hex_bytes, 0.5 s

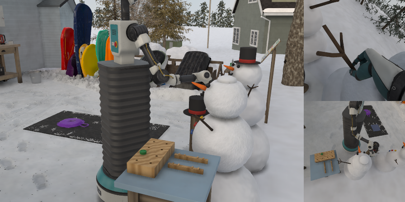R 484 580 1969, 6 99 10, 99 -5 -13, 2, tips 16 34 124, 18 57 126, 6 45 63, -10 43 56, -22 42 51. Base. Camera 1451, 0 28 96, 100 0 0

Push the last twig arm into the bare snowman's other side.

779807851800800800FFF8157FB80A800800800800800800800800800800800800800800800
